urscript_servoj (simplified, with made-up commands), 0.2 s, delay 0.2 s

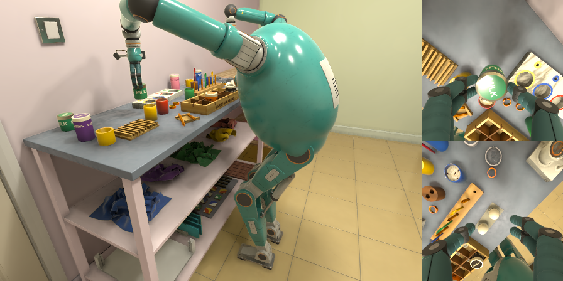R joints 142 108 -94 120 -65 101 0, 374 -363 1043, -1 -1 -100, -74 -67 1, 60, tips 0 -39 145, 12 38 146, -12 38 147. L joints 139 76 -110 96 -66 81 -11, 529 271 977, 1 1 -100, 62 -79 0, 48, tips 0 32 145, 12 -32 147, -12 -33 147. Torso joints 400. Base. Camera -236 1030 1167, 44 -80 -41, -88 -47 -3
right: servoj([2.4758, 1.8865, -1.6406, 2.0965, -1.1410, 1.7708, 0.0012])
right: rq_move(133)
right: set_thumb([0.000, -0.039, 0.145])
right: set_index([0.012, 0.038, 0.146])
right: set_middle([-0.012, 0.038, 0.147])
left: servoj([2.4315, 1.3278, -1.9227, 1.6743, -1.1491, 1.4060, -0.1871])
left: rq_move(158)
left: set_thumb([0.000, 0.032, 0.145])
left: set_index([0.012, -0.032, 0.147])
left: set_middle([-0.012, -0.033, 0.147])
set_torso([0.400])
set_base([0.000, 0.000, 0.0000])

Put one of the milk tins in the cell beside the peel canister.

right: servoj([2.4748, 1.8868, -1.6414, 2.0979, -1.1420, 1.7692, 0.0014])
right: set_thumb([0.000, -0.040, 0.145])
right: set_middle([-0.012, 0.039, 0.147])
left: servoj([2.5174, 1.2976, -1.8756, 1.9403, -1.1108, 1.3836, -0.0737])
left: rq_move(188)
left: set_thumb([0.000, 0.016, 0.141])
left: set_index([0.012, -0.018, 0.144])
left: set_middle([-0.012, -0.019, 0.144])
